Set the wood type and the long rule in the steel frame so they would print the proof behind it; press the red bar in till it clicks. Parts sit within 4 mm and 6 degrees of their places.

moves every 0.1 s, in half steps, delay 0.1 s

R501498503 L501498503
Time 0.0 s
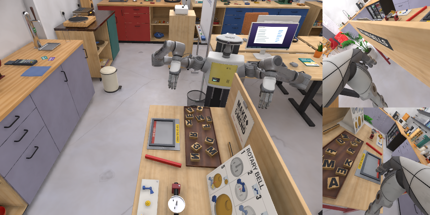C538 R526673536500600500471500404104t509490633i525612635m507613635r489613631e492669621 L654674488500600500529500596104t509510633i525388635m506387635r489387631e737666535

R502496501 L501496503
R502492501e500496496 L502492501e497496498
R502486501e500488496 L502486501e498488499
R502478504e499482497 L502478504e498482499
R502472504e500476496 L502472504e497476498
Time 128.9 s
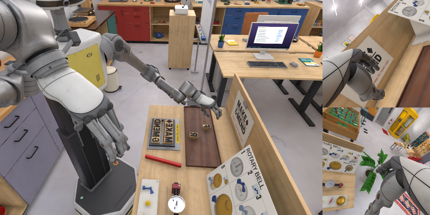C538 R470573318500600500585500447104t509490633i525612635m507613635r489613631e379569309 L578691475540591493420538546053t513484634i526414635m507414635r489456571e476666551

L470490557498460527500e474536466
L464494555498464527500e476530467
L460498550499468528500e479526469
L457500547499472528500e483522471
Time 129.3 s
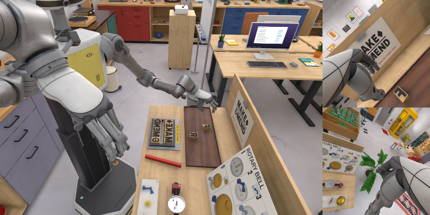C538 R470573318500600500585500447104t509490633i525612635m507613635r489613631e379569309 L570690486522598499405521524053t513484634i526414635m507414635r489456571e470672546

L458500542499476525500e486520473
L459500536500480523500e487518476
L462500531500484519500e491514480
L466500526500486516500e493510484
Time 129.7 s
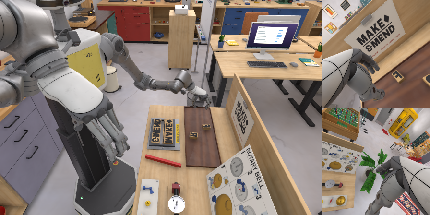C538 R470573318500600500585500447104t509490633i525612635m507613635r489613631e379569309 L562691493508600500401508511053t513484634i526414635m507414635r489456571e466676542

L471500520501488514500e495508485
L479500515501492510500e498506487
L488500509501496505500e501504491
L493500503
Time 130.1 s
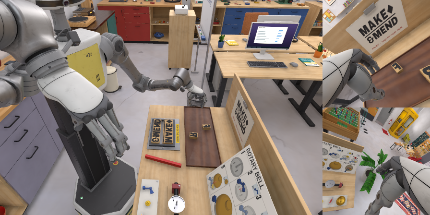C538 R470573318500600500585500447104t509490633i525612635m507613635r489613631e379569309 L558691496501600500400501505053t513484634i526414635m507414635r489456571e464678540

hold
L497498501
hold
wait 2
L493500493499506502500t500498500i500503500m500503500
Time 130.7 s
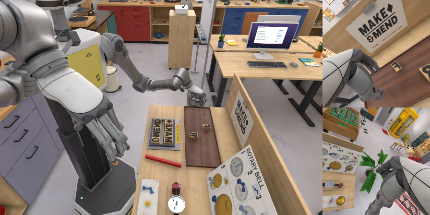C538 R470573318500600500585500447104t509490633i525612635m507613635r489613631e379569309 L557691496500600500400500505053t513484634i526414635m507414635r489456571e464678540

L485502482499514502500t501495500i500505500m500505500
L473508460500524500500i500505500m500505500
L462512444498536499500t501496500i500504500m500504500
L450516428498546499500t500496500i499503500
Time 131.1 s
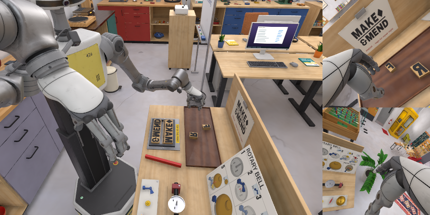C538 R470573318500600500585500447104t509490633i525612635m507613635r489613631e379569309 L551693486500600500403500526042t514479634i526420636m507420635r489456571e462678541

L445516417500552500500t500501500i500501500m500501500
L441518412499556502500t500499500
L441520412497556501500
L443520414497556501500t500499500
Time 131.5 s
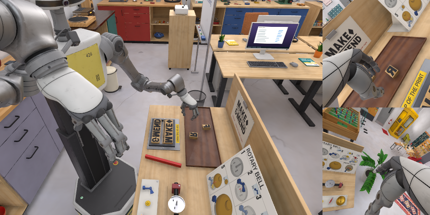C538 R470573318500600500585500447104t509490633i525612635m507613635r489613631e379569309 L539698467500600501422500562041t514478634i526421636m507421635r489456571e462678542

L443518414497556501500
L443518414497556501500
L443516414497556501500
L443518414499556502500
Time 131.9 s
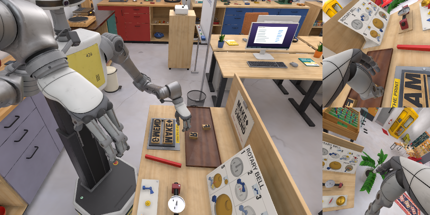C538 R470573318500600500585500447104t509490633i525612635m507613635r489613631e379569309 L527702449500600500453500588041t514478634i526421636m507421635r489456571e467676541

L443518414499556502500
L443518414499556502500
L443516414497556501500e545496450
L441516412497556501500
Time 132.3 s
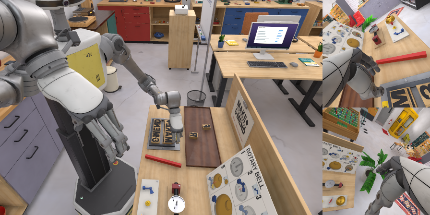C538 R470574318500600500585500447104t509490633i525612635m507613635r489613631e379569309 L514706430500600500493500600041t514478634i526421636m507421635r489456571e477675533

L443518414497554501500
L451518423499550502500
L457518436499542502500
L471518459499526502500
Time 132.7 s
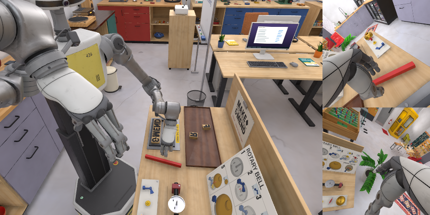C538 R470574318500600500585500447104t509490633i525612635m507613635r489613631e379569309 L504711414500600500526500596041t514478634i526421636m507421635r489456571e485673520

L486516480497512501500
L496510495
L499502502500502500500
hold
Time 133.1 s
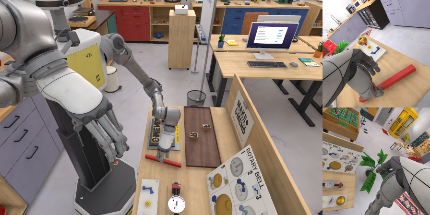C538 R470573318500600500585500447104t509490633i525612635m507613635r489613631e379569309 L503713413500600500530500595041t514478634i526421636m507421635r489456571e486673518

hold
hold
hold
hold
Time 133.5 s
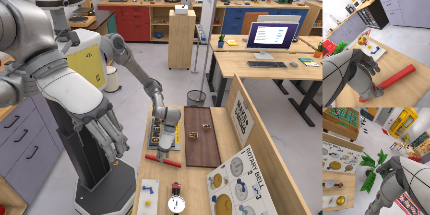C538 R470574318500600500585500447104t509490633i525612635m507613635r489613631e379569309 L503713412500600500530500595041t514478634i526421636m507421635r489456571e486673518

L500498504
hold
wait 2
L499508502t501497500i500504500m500504500
L500520500498500499500t501495500i500506500m500505500
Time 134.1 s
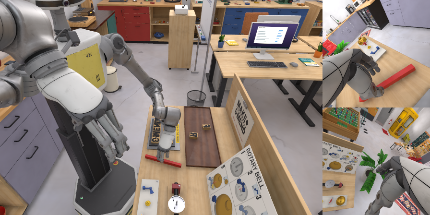C538 R470574318500600500585500447104t509490633i525612635m507613635r489613631e379569309 L504713413500600500530500595041t514478634i526421636m507421635r489456571e486673518

L498534499m500505500
L498540499t501496500i500506500m500505500
L499536502t501496500i500506500m500505500
L501526503i500506500m500505500
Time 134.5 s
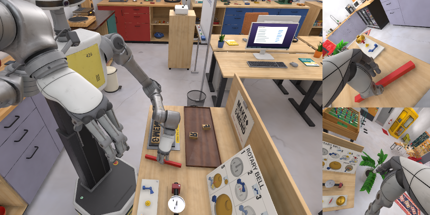C538 R470573318500600500585500447104t509490633i525612635m507613635r489613631e379569309 L504720412500600500530500595028t515472634i526429636m507428636r489456571e484675517

L500514504t501496500i500506500m500505500e490506494
Lt501496500i500506500m500505500e493504493
Lt501496500i500506500m500505500
L499498502t501496500i499506500m500506500
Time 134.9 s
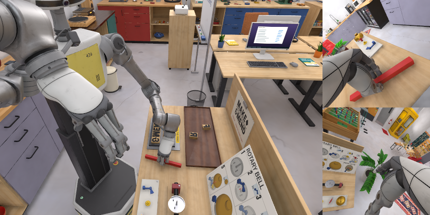C538 R470573318500600500585500447104t509490633i525612635m507613635r489613631e379569309 L504723412500600500530500595015t516467634i526437636m507435636r489456571e482675517

Lt500501500i499503500m500506500
Li499501499m500506500
Lt501494499i499504499m500502499
Lt502486497i499506498m500502498r500500498
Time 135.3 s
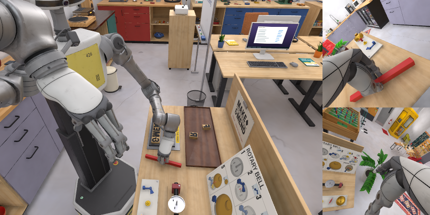C538 R470574318500600500585500447104t509490633i525612635m507613635r489613631e379569309 L504723412500600500530500595013t515469634i525439636m507440636r489456571e482675517

Lt502480494i499509497m499505496r500500497
Lt502481494i498510496m499507496r500500497
L499496502t502482494i498511496m499508496r500500497
L499492502t502482495r500500497
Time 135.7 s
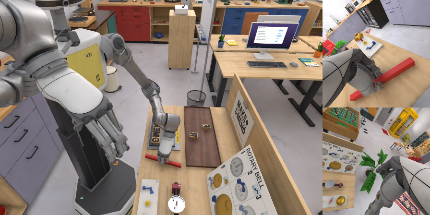C538 R470574318500600500585500447104t509490633i525612635m507613635r489613631e379569309 L504723412500600500530500595010t516466634i526440636m506439635r489456568e482675517

L499480502t502482494r500500497
L499468506500498500500t502482494r500499497
L494448517500486500500t502482494r500499497
L489436533500472500500t502482495i497511496r500499497
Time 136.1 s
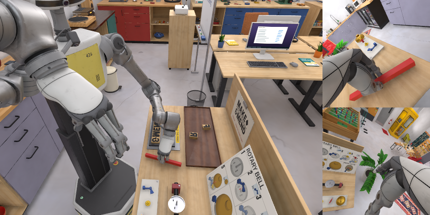C538 R470574318500600500585500447104t509490633i525612635m507613635r489613631e379569309 L503716413500600500526500597010t516466634i526440636m506439635r489455564e483675519

L482454557500452500500t502482495r500499497
L473482575500434500500t502482495
L470496585500426500500t502482495i498512496r500499499e362544549
L470498587500424500500t502482494r500499499e350540535
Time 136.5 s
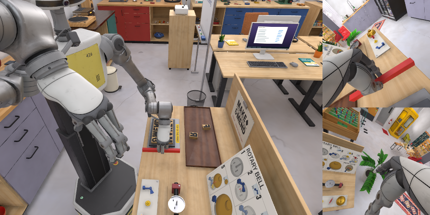C538 R470573318500600500585500447104t509490633i525612635m507613635r489613631e379569309 L499710427500600499483501598010t516466635i525440636m506439635r489454561e462682530

L471500586502424501500t502482494
L472502584502424501500t502482494
L472504584503424499500t502482494
L471502586503424499500t502482494
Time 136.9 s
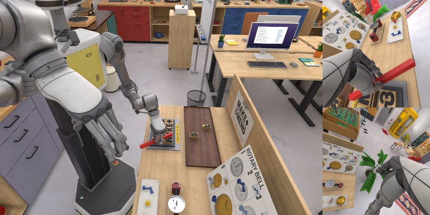C538 R470573318500600500585500447104t509490633i525612635m507613635r489613631e379569309 L494710443499600499438501579010t516466634i526440636m506439635r489454560e430686533

L470502587503424499500t501482494e390488508
L469502586503424499500t501482494e424480524
L472504584503426499500t501482494m500507497e440480525
L476508574502434501500t501482494e449484514
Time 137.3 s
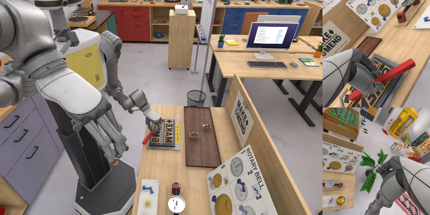C538 R470573318500600500585500447104t509490633i525612635m507613635r489613631e380569309 L487710463500600499404500527010t516466634i526440636m506439635r489454560e410682537

L483514551502454501500t501482494e470490510
L490516529503474499500t501482494e489494510
L494512513t501482494i497512495e499498506
Lt501482494e502502501
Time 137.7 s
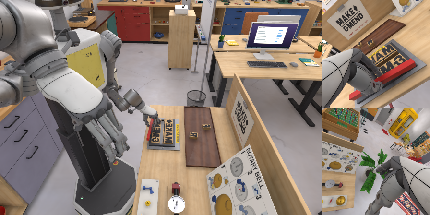C538 R470574318500600500585500447104t509490633i525612635m507613635r489613631e380569309 L484713470500600500400500505010t516466634i526440636m507439635r489454560e406680539

L499500502500500500500t501482494
Lt502482494
L499502502t502482494
L501512503500496500500t502482494
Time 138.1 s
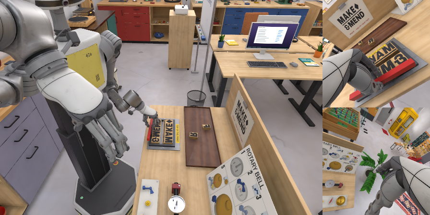C538 R470574318500600500585500447104t509490633i525612635m507613635r489613631e380569309 L484713470500600500400500505010t516466634i525440636m507439635r489454560e406680539

L505520503500494500500t502482494
L511518502498494499500t501482494
L516514500498496499500t501482494
L521508501t501482494
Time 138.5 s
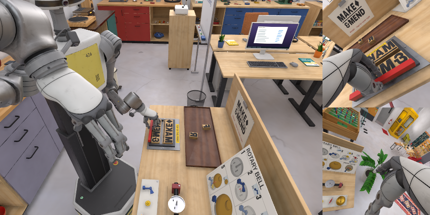C538 R470574318500600500585500447104t509490633i525612635m507613635r489613631e380569309 L486717470500600499400500501010t516466634i525440636m507439635r489454560e406681538

L521502501t501481494
L517498503499500497500t501481494
L512498503500500496500t501482494
L503500502499498486500t501482494
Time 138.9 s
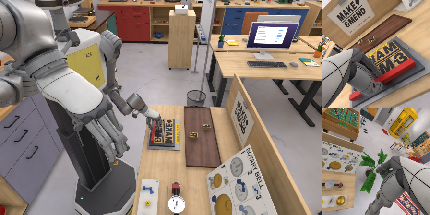C538 R470574318500600500585500447104t509490633i525612635m507613635r489613631e380569309 L491718470502600499400502501010t516466634i525441636m507439635r489454560e408682537

L496504502500498477500t501482494
L492504502501500472500t502481495i498510496m500505498
L493504503498500476500t502481495
L496504502498502485500t502481495
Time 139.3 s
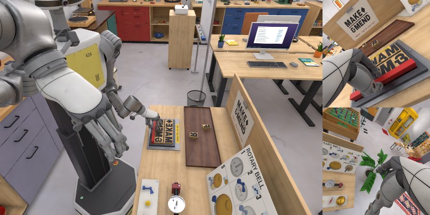C538 R469573318500600500585500447104t509490633i525612635m507613635r489613631e380569309 L490718470519598499402519500011t516467634i525441636m507440635r489454560e402679539

Lt502481494e504498509
Lt502481494
Lt502481494
Lt501485496i499508497m499504498
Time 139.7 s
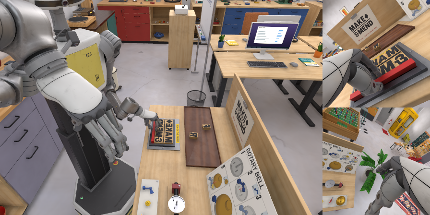C538 R470574318500600500585500447104t509490633i525612635m507613635r489613631e380570309 L490718469522598499402522501010t516467634i525441636m507440635r489454560e402679541

Lt500495499i500503499m500501499
Lt500501500i500499500m500499500
hold
Li499499500m500499500
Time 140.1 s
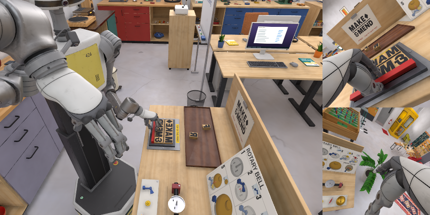C538 R470574318500600500585500447104t509490633i525612635m507613635r489613631e380569309 L490719469522598499402522501014t515469635i526440636m507439635r489454560e402679541

Lt500500499i499499500m500498500
Lt500502500i500497500m500496501
Lt499505499i500491499m500490500r500501503
Lt499504500i500489500m500489500r500501506
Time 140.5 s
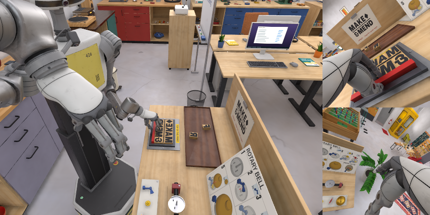C538 R470574318500600500585500447104t509490633i525612635m507613635r489613631e380569309 L490719469522598499402522500020t515472634i525436635m507435635r489454561e402679541

Lt500501500i500492500m500493500r500501506
Lt500498500i500497500m500499500r500501506
L495494504501502503500t501496500r500501505
L489488503502506508500r500501504
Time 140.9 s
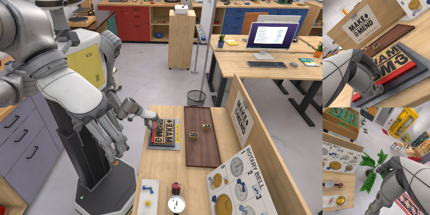C538 R470574318500600500585500447104t509490633i525612635m507613635r489613631e380569309 L490718470521598499402521501027t515472634i525429635m507429635r489456569e402679541

L482486503501506514500
L476488504501504517500
L477490503501502514500
L483492501500502512500
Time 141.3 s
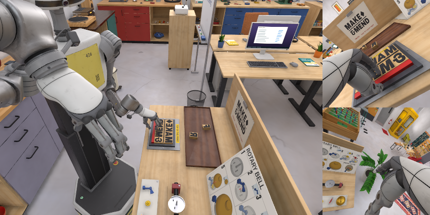C538 R470574318500600500585500447104t509490633i525612635m507613635r489613631e380569309 L486716470511599499401511504025t515470634i525429635m507429635r489456571e402679541

L491496504500500507500
hold
hold
hold
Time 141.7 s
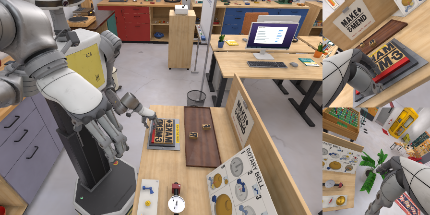C538 R470574318500600500585500447104t509490633i525612635m507613635r489613631e380569309 L484716470507600500400507504025t515470634i525429635m507429635r489456571e402679541

L499508502
L499516502
L499520502
L501518503
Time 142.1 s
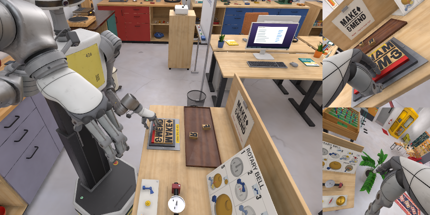C538 R470574318500600500585500447104t509490633i525612635m507613635r489613631e380569309 L484718470507600500400507504025t515470634i525429635m507429635r489456571e402679541

L501516503
L498518503i501500501
L498524503i501499501m500499501
L498528503
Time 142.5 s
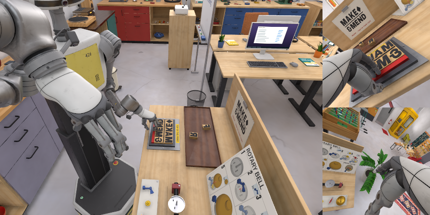C538 R469573318500600500585500447104t509490633i525612635m507613635r489613631e380569309 L484719470509600499401509504023t515470634i525431634m507431634r489456571e401678541

L496534502m500498502e507502504
L495538504i501497502
Lm500496503
hold
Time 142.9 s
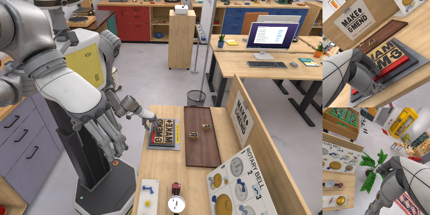C538 R469574318500600500585500447104t509490633i525612635m507613635r489613631e380570309 L485719470511599498401511504022t515470634i525432634m507432634r489456571e402678542

Li502495503
Lm500494504
L495536504t500502500i502491503m500491504
L495526504t499506500i502486503m500486504
L496512502t499509500i502481502m499481503
L501492503t498510500i502477501m499477502
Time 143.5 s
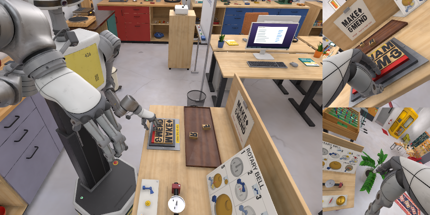C538 R469574318500600500585500447104t509490633i525612635m507613635r489613631e380570309 L483719470509600499400509504039t514477634i526422636m506421636r489456571e401678542

L505470503t498510500i502473500m499475501
L511450502500500504500t499509500i501480499m500482499
L516442500500500504500i499499499m501499499e531512484
L532444501501500505500i498508500m501508499e553520478
